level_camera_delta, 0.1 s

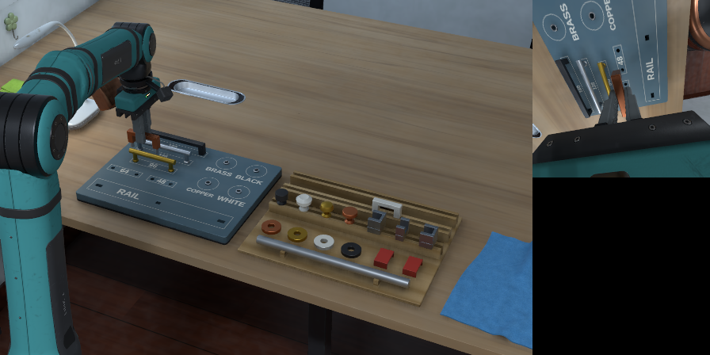R -287 1053 1642, 1 100 0, -44 0 -90, 13. Camera 1935, -1 58 81, 100 2 0

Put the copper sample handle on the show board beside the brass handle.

R452519517500500501487
